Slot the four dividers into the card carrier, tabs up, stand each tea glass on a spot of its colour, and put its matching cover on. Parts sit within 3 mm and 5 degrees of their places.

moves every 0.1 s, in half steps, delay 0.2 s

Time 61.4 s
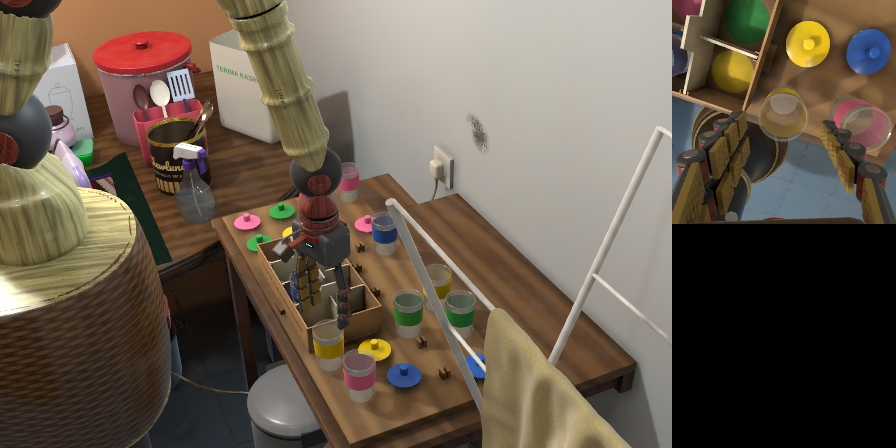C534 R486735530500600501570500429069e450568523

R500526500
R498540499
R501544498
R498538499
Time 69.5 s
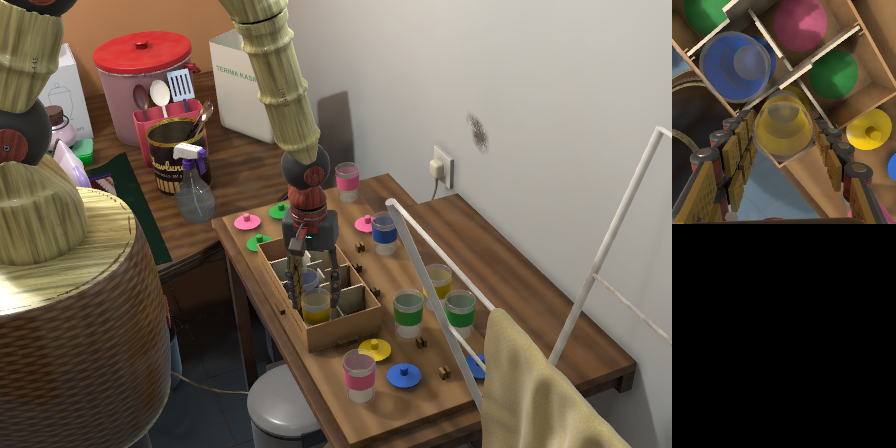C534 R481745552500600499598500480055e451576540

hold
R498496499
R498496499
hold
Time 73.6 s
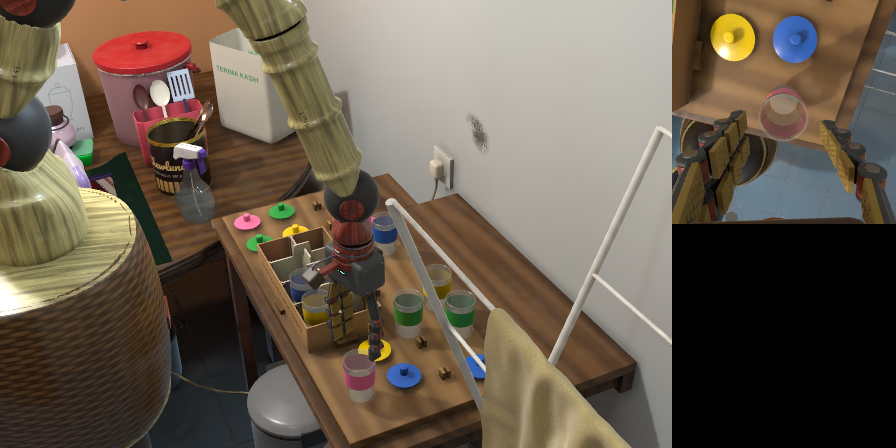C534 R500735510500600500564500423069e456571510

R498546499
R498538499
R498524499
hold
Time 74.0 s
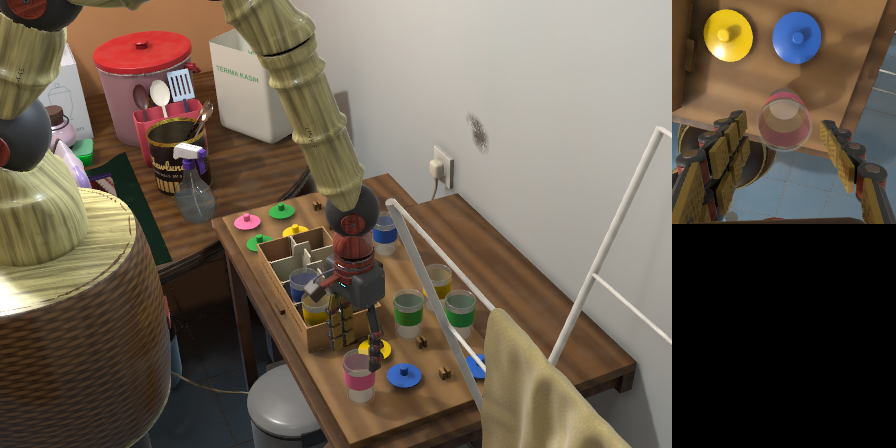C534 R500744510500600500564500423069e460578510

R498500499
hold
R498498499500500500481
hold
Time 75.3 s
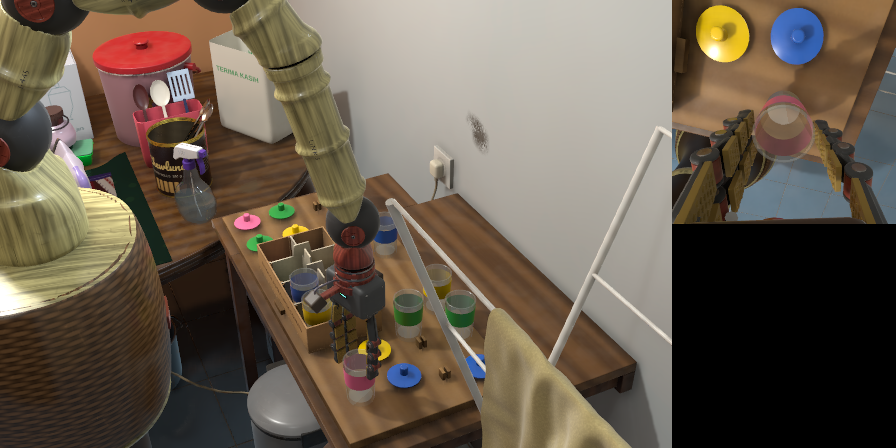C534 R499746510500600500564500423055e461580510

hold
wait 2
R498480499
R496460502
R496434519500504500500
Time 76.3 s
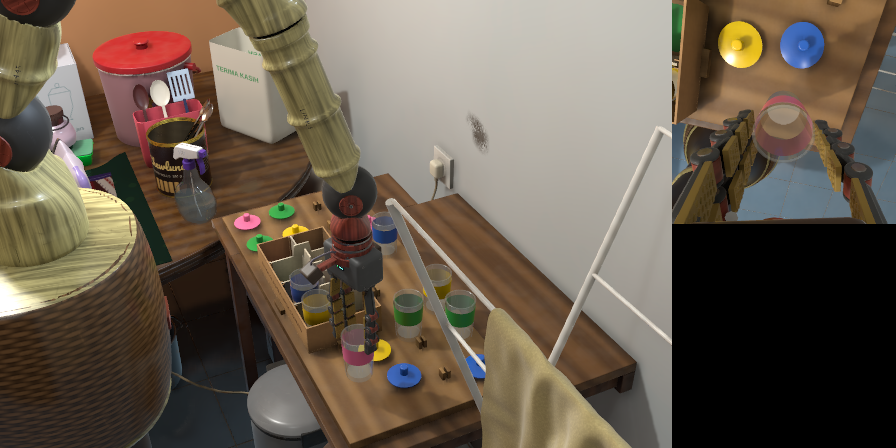C534 R498729520501600500559499419054e453567515

R486446626502530501500
R483458631502532501500
R483466631502534501500
R482476628502532501500
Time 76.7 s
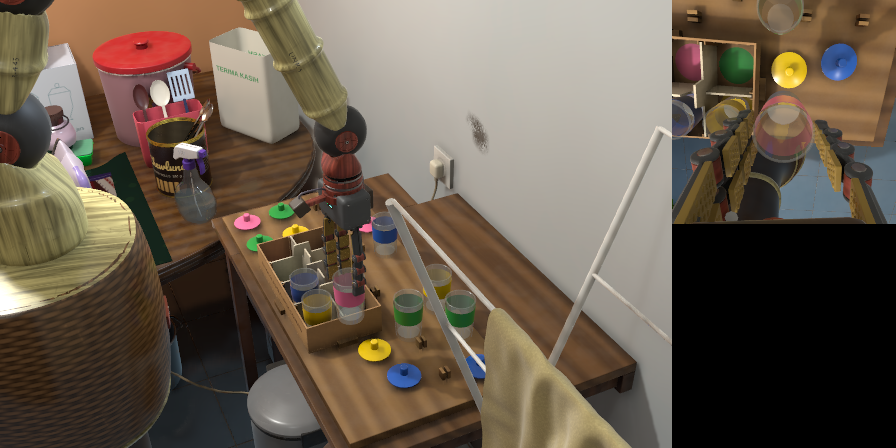C534 R496720542501600499544499410054e444560529

R482486624504530500500
R485496607504524500500
R488504585504516500500
R492512555502508501500
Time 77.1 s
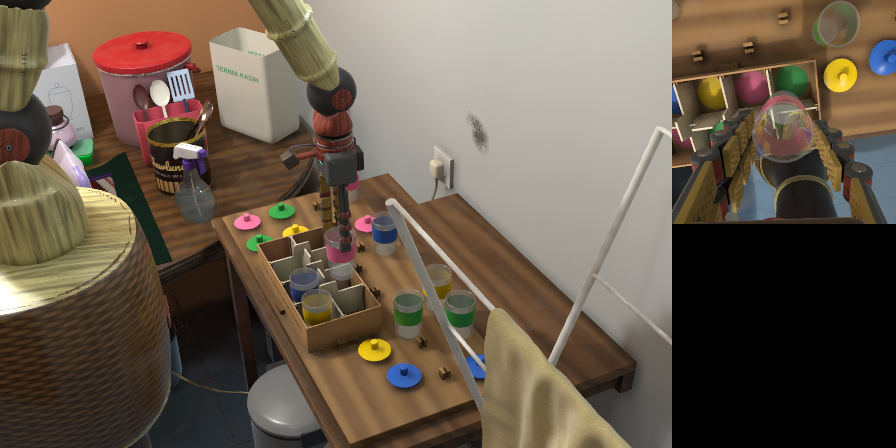C534 R492717567500600499524499403054e441560542

R495516529502506501500
R499510511
R497504501
hold
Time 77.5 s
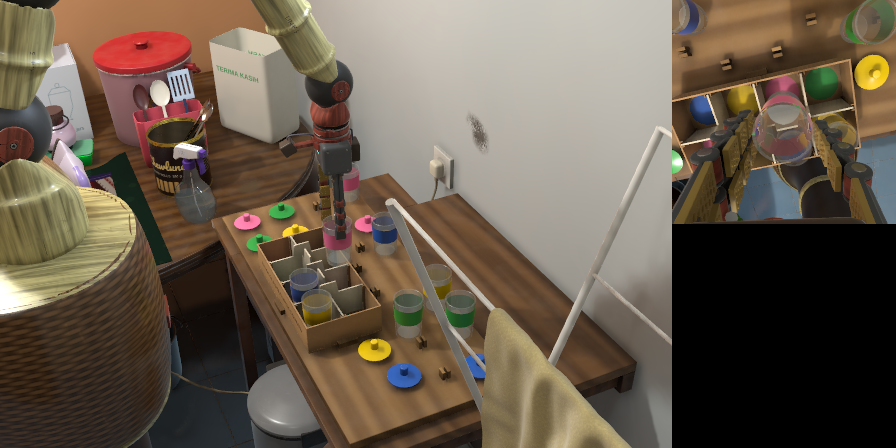C534 R491720576500600500520500402054e441563547

hold
hold
hold
hold
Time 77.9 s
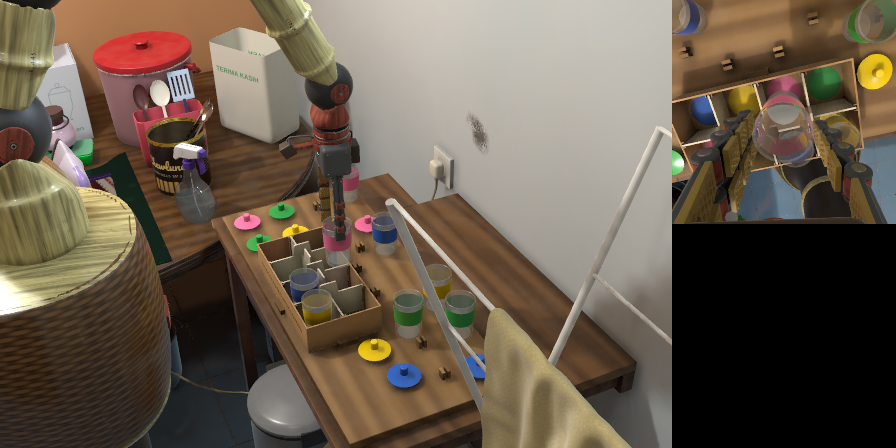C534 R491720576500600500520500402054e441563547

R500494496
hold
hold
hold
hold
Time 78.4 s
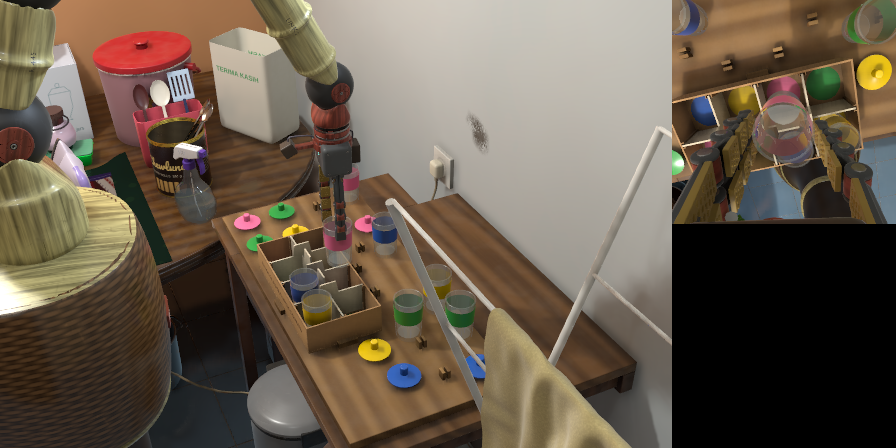C534 R492720576500600500520500402054e441563547

R497512498
R497530498
R498552496
R499564497499500497500
R498572496
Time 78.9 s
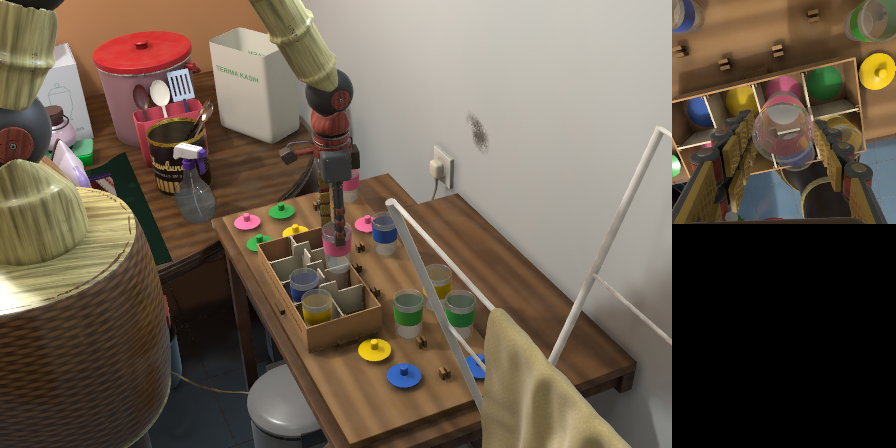C534 R492726576500600500520500402054e444567549

R497570498
R495558497
R497544498
R498528496
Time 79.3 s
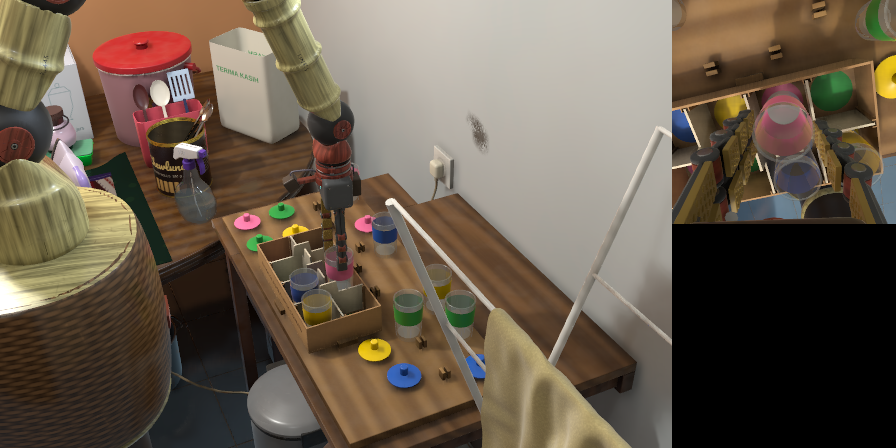C534 R491741576500600499519499402054e450578552

R498516496501498498510
R499506497
R498500499500500500500
hold
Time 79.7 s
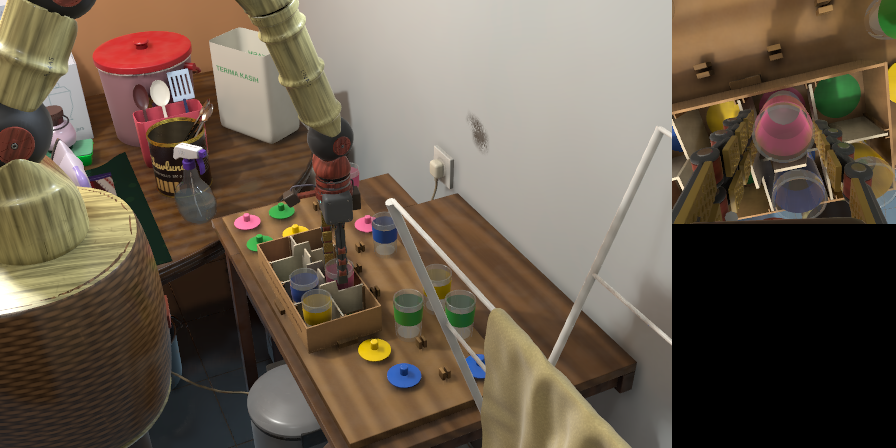C534 R491745575501600500520499402054e452581553

hold
hold
hold
hold
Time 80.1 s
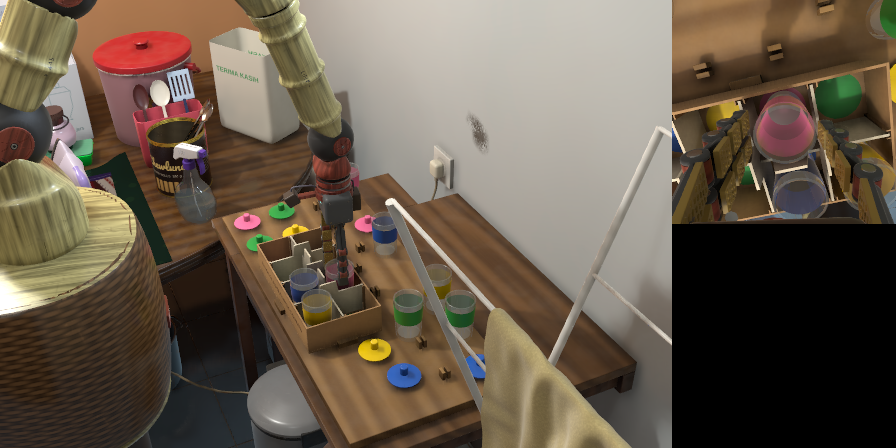C534 R491746576501600499520499402065e452582554

hold
R499478497
R500460496502500501505
R512442486502506501500
R528438472500514500500
R558446450500536500500
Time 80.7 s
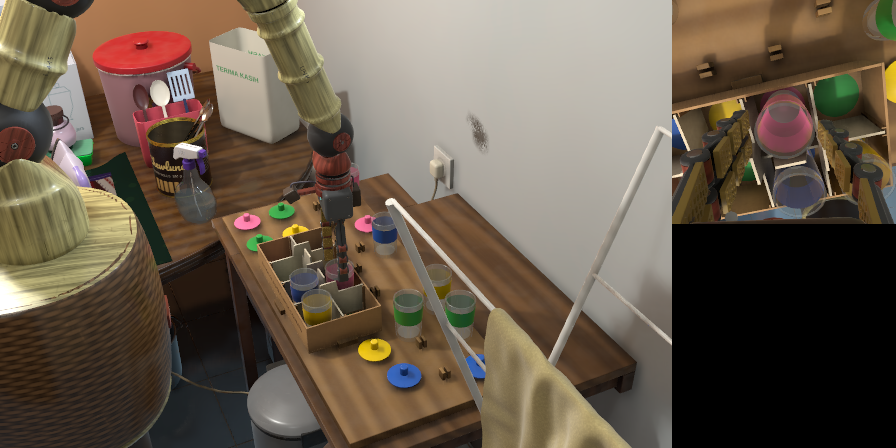C534 R492739575500600500519500402065e450577551

R584460433500556500500
R599480420500570500500
R597492419500572500500
R583504428500562500500
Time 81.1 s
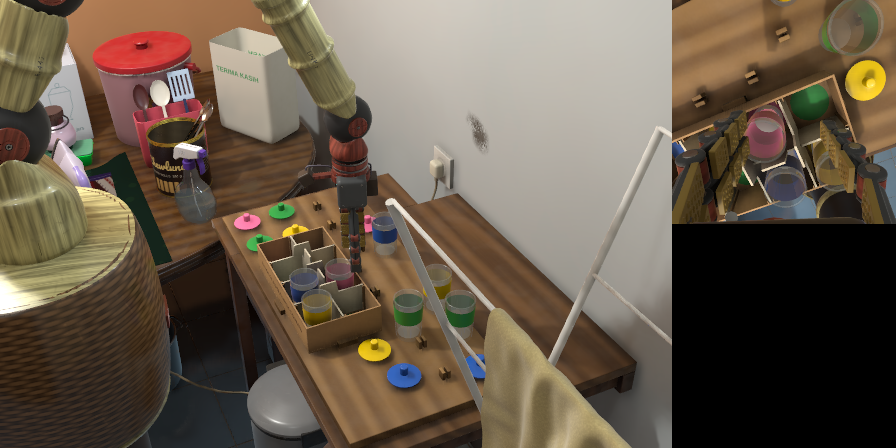C534 R505732565500600500491500400070e454574541

R565510443500544500500
R542514462498526499500
R525514477499514497500
R510508490
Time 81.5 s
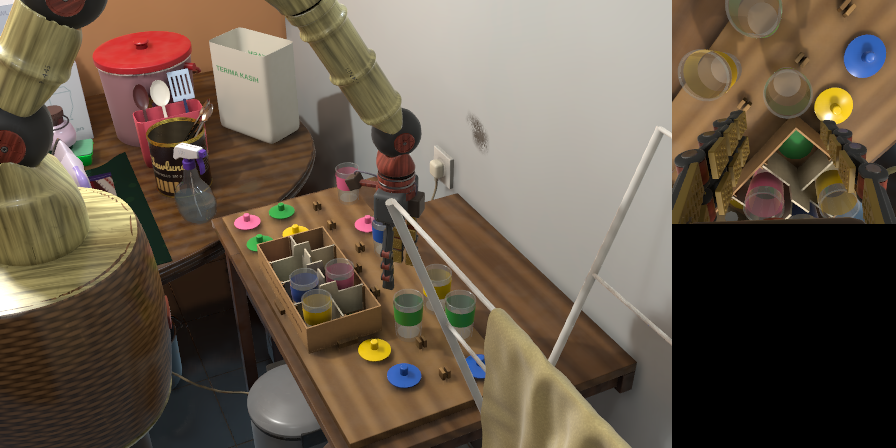C534 R522734551499600501453500412070e462579534

hold
hold
hold
R498510499
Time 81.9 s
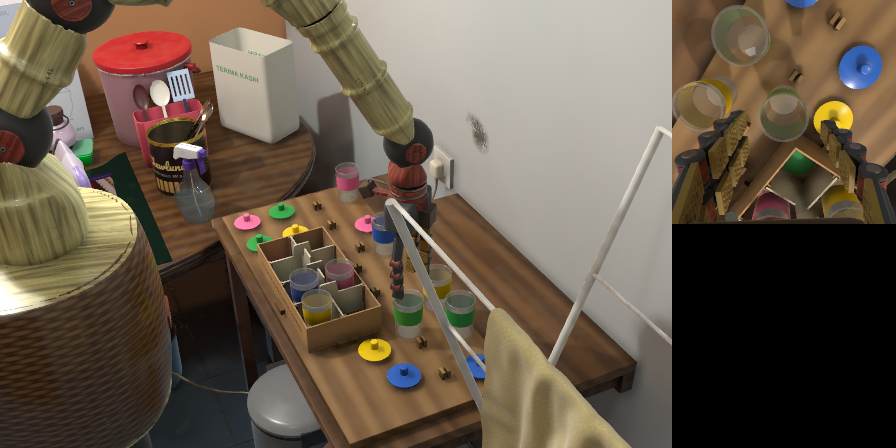C534 R523735550500600501451501413070e463581533

R498524499
R498540499
R499544497
R497538498
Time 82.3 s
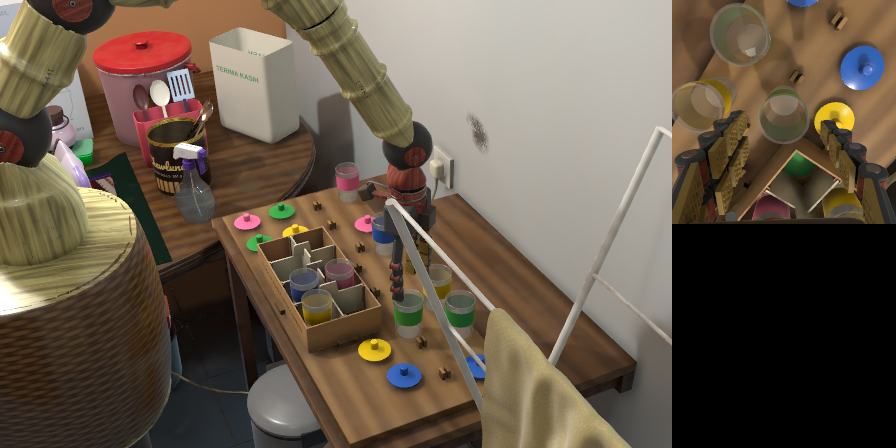C534 R523738550500600501451501413070e465584534

R497524498
R498508499
hold
hold
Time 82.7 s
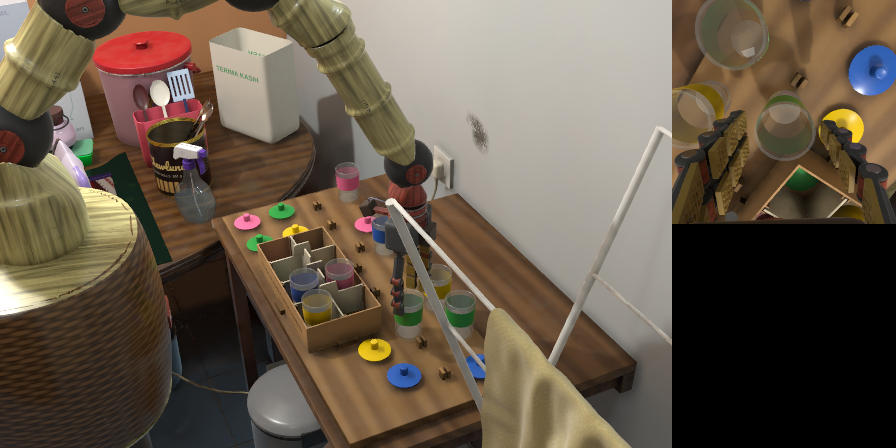C534 R523746550500600501451501413070e467589535

R498498496500500500481
hold
hold
hold
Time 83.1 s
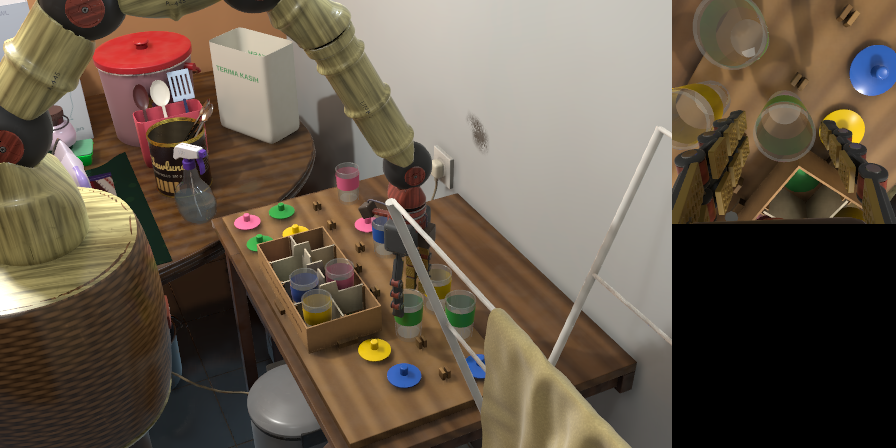C534 R523746550500600500451501413070e467589535

hold
hold
hold
hold
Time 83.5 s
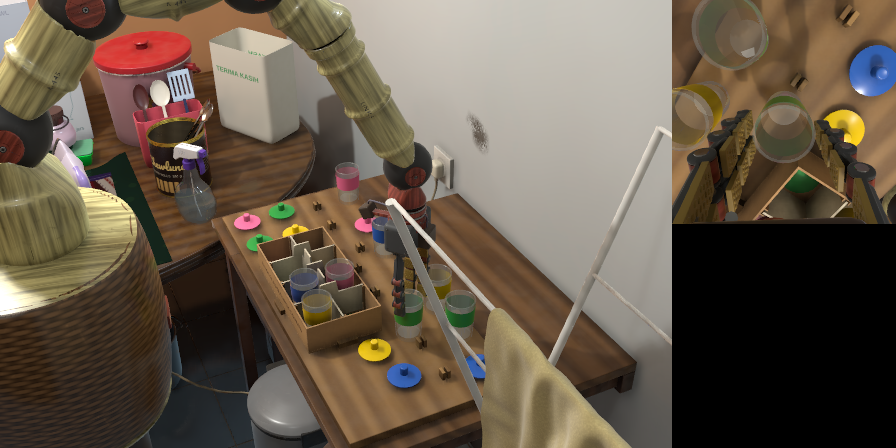C534 R523746550500600500451501413055e467589535

R498496499500500500494
hold
hold
hold
hold
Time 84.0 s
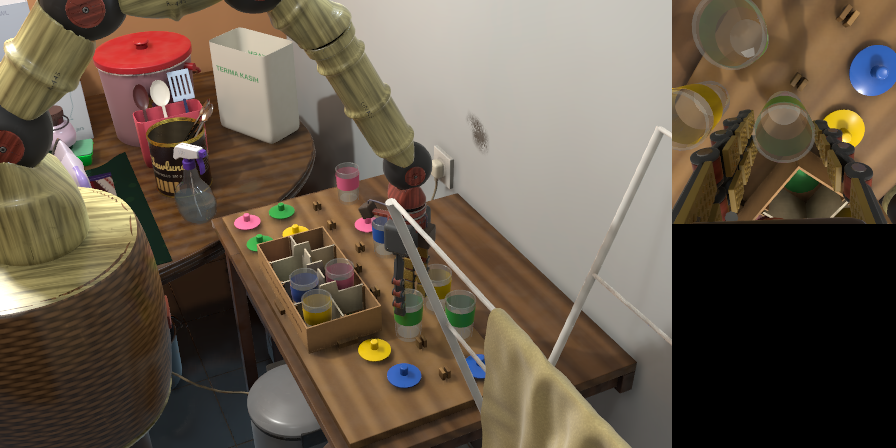C534 R523746550500600500451500413054e467589535

hold
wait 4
R499482497
R499464497
R497438498
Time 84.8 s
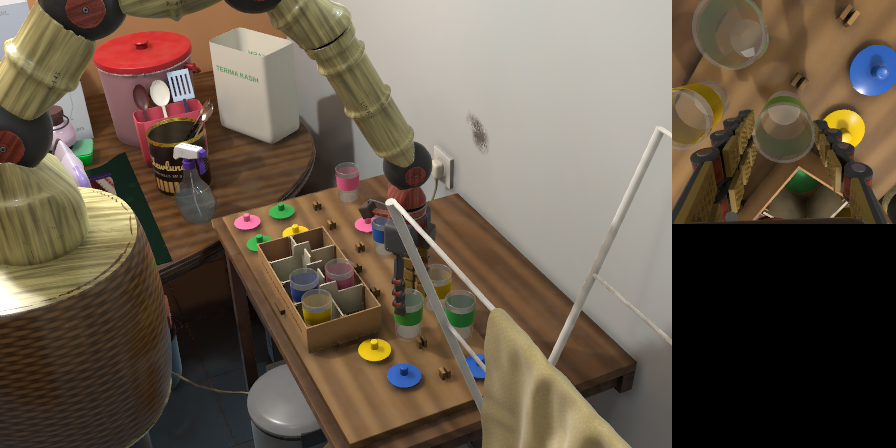C534 R523746550500600500451500413054e467589535

R488420500
R467406509
R444406517
R423420525499502502500
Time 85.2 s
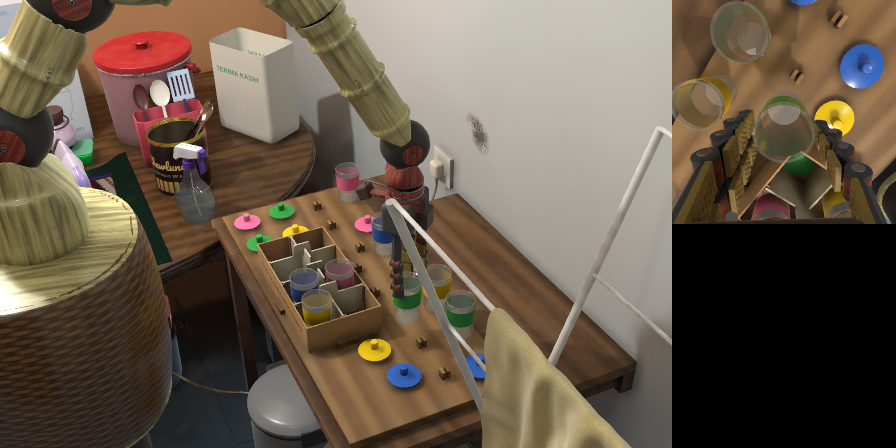C534 R519729552501600501451501413054e460577534

R413440526
R419464525
R433482521
R453498514501502503500
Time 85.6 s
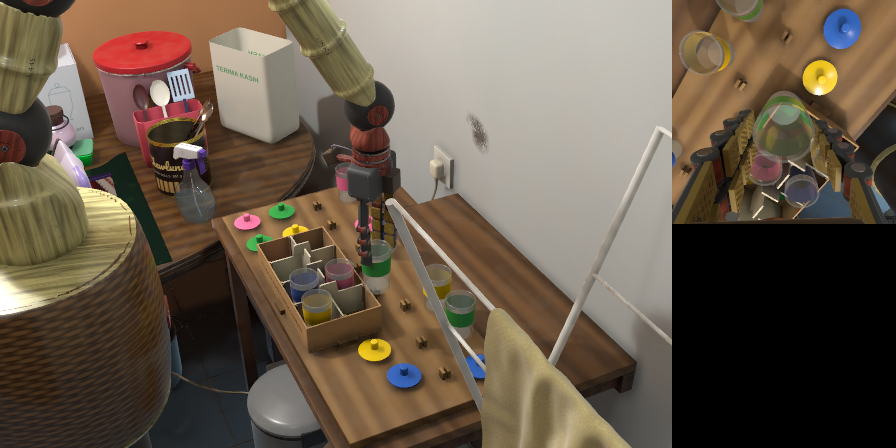C534 R505719556501600500450501413054e448563536

R471506506
hold
R494500499
hold
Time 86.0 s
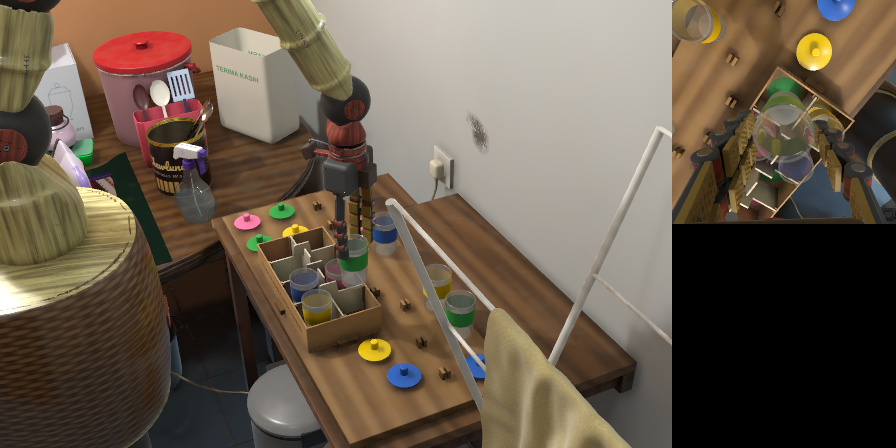C534 R498720559500600500449500414054e445562537

hold
hold
R499512497
R499530497
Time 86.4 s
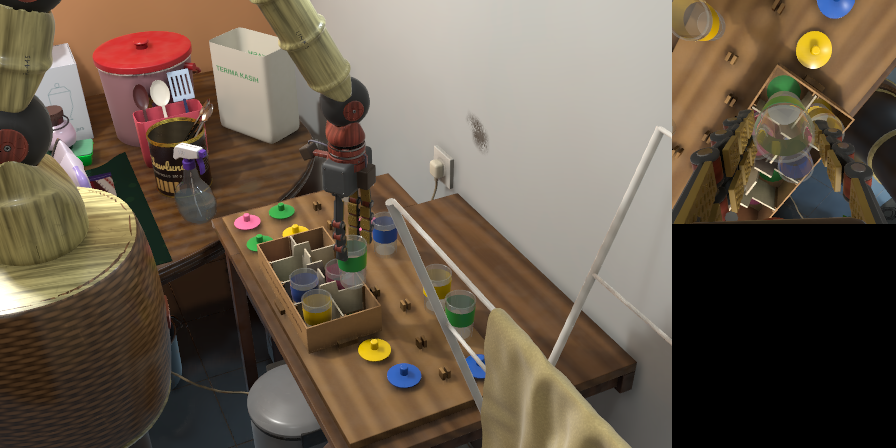C534 R498720559500600500449500414054e445562537

R499552497501500498500
R501564498
R498572496
R498570496
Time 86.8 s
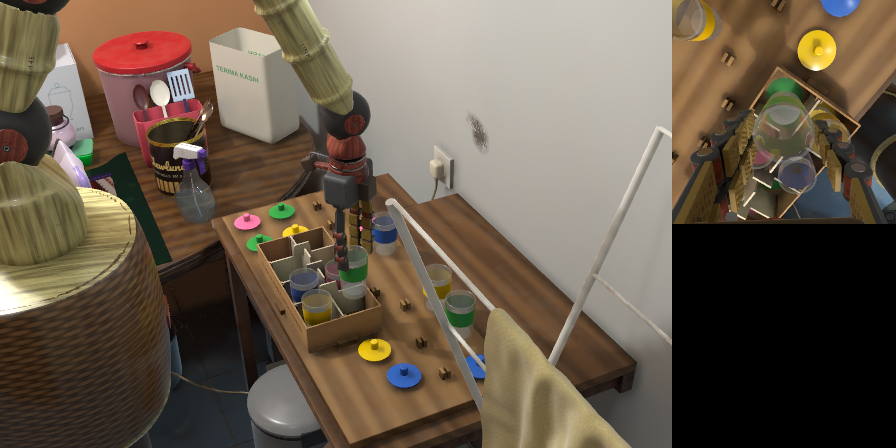C534 R498732559500600500449501414054e450569539

R498558496
R497544498
R497528498
R497516498500500500510
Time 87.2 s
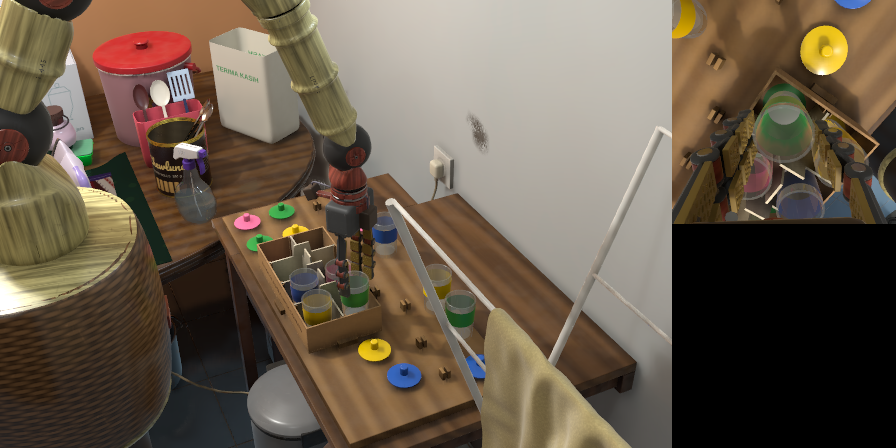C534 R498743559501600500449501414054e455579542

R499504497
R501498498
hold
hold
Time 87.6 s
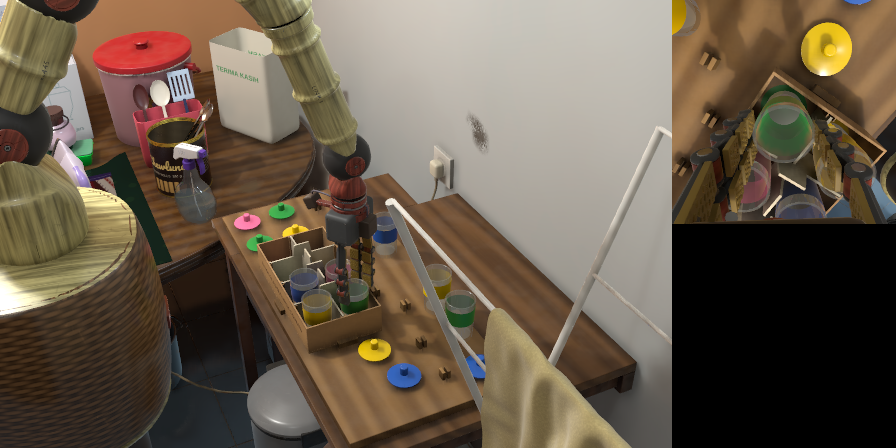C534 R498745559500600500449501414057e457581542

hold
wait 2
R498480496
R501460498500500500505
R517442503
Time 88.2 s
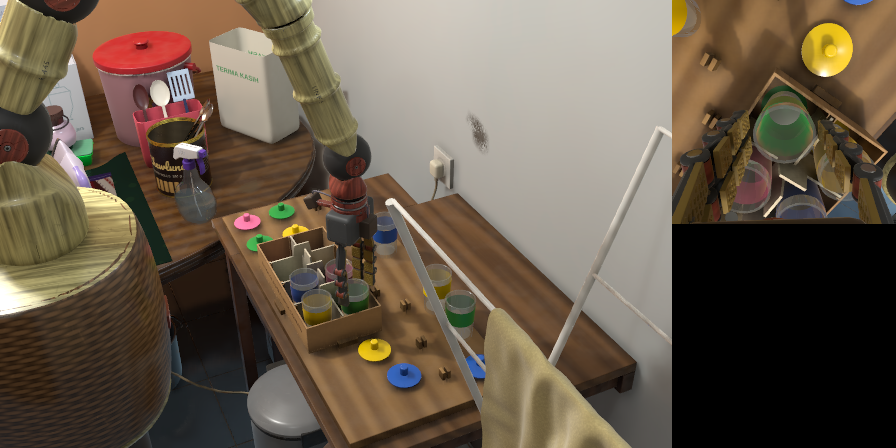C534 R498745559500600500449501414064e456580542

R537438507
R573446517
R604460523
R622480528
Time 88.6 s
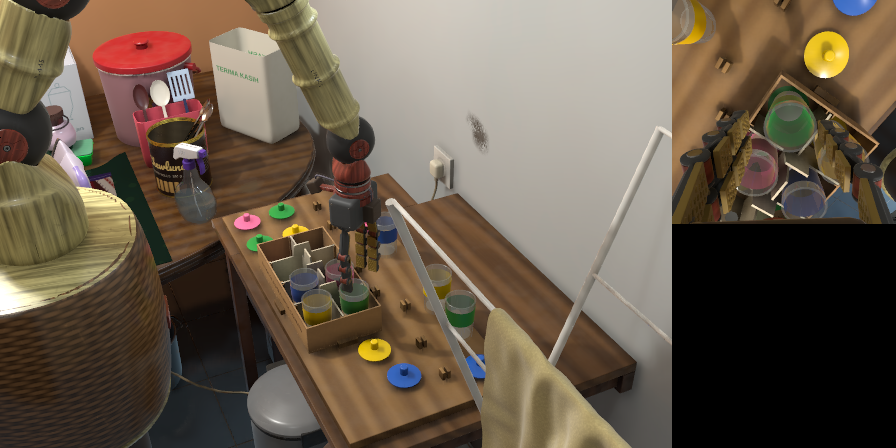C534 R506733561501600500449501414069e455574541

R622494528
R606504524
R584510518
R553512512
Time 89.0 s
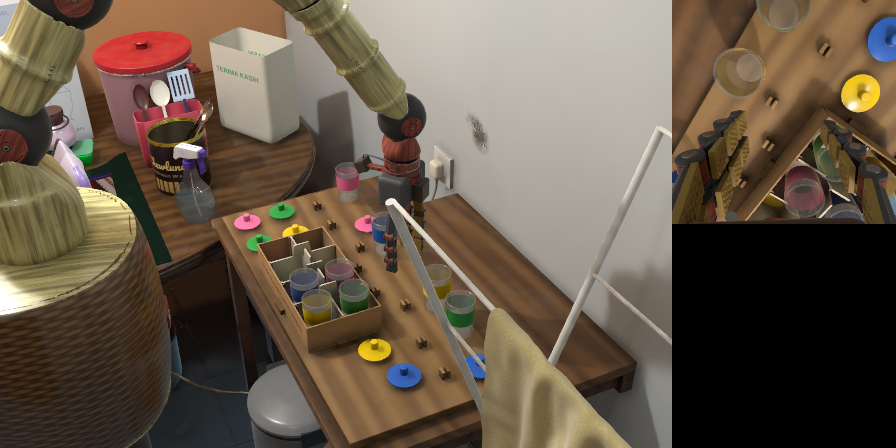C534 R530732567499600500449500414069e464584542

R529512505
R512508500
R501502498
hold
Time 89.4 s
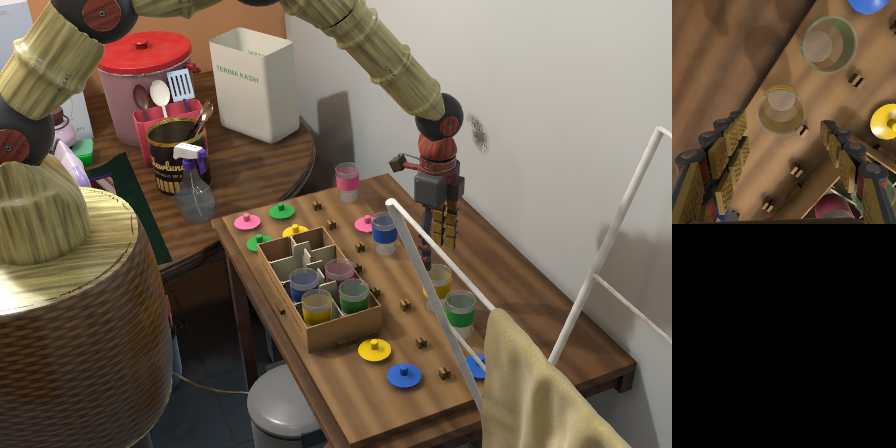C534 R538735569500600500449500414069e468591543

hold
R499498497
R499500497
R499510497
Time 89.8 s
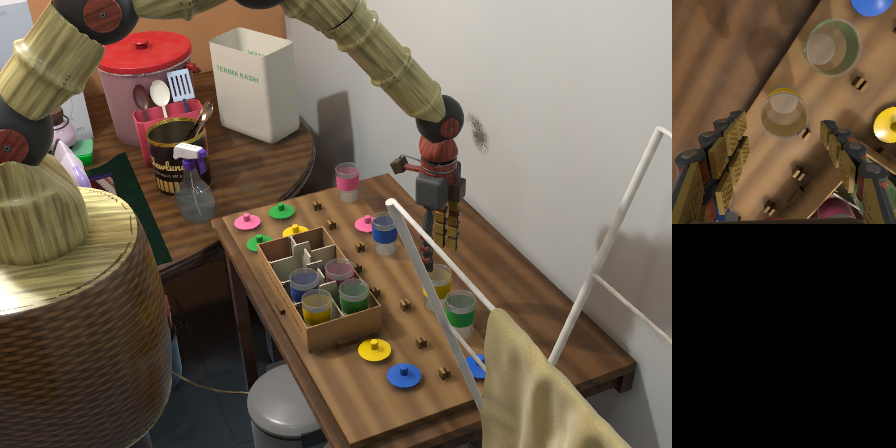C534 R538735569500600500449500414069e468591543

R497522498
R497534498
R499538497
R499532497
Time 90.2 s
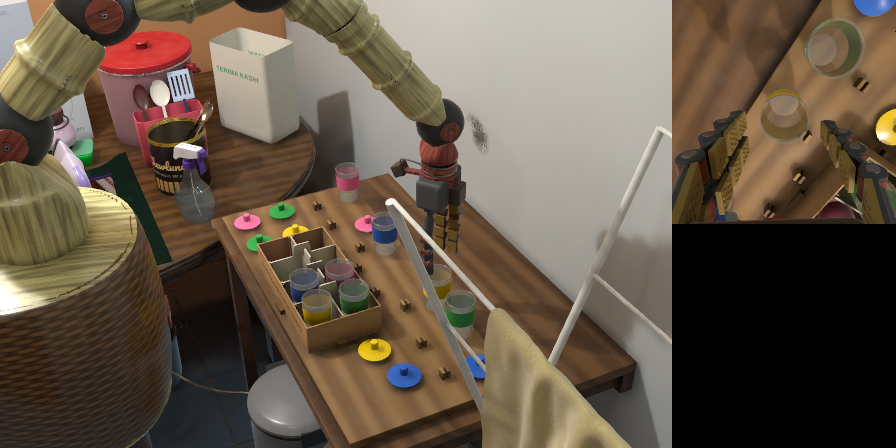C534 R538738569500600500449500414069e469594544

R498522496
R498508499
hold
hold
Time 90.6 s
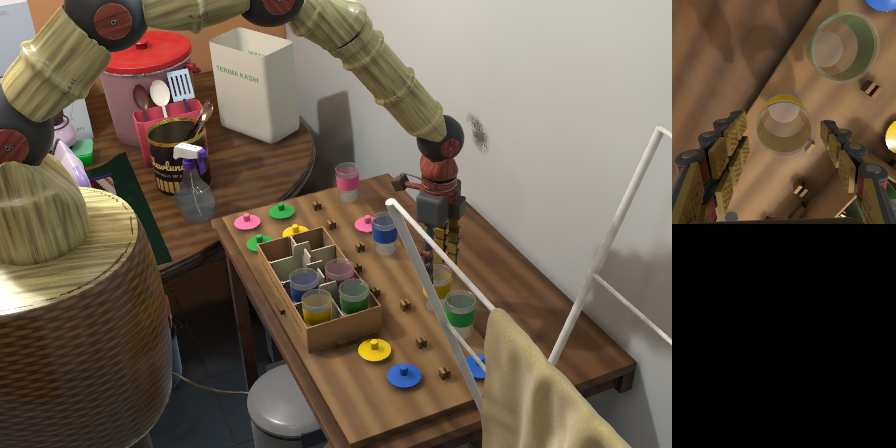C534 R539745569500600500449500414069e471598544

R499496497502500501481
hold
hold
hold
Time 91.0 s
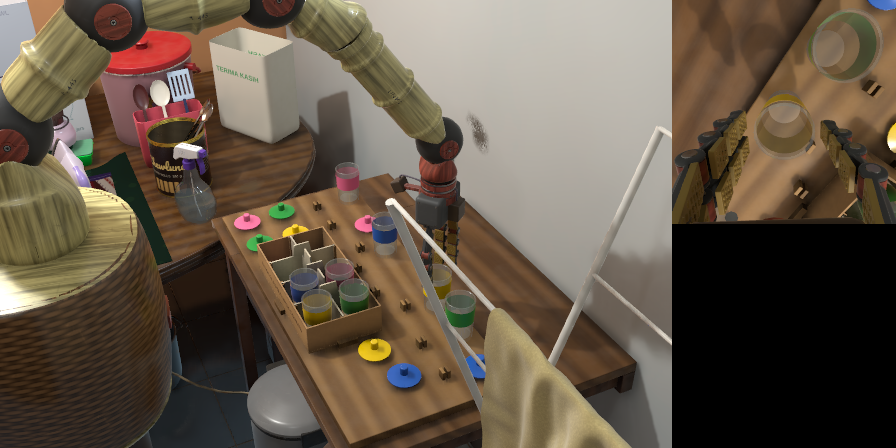C534 R539745569500600501449501414069e471598544

hold
R497496498
hold
hold
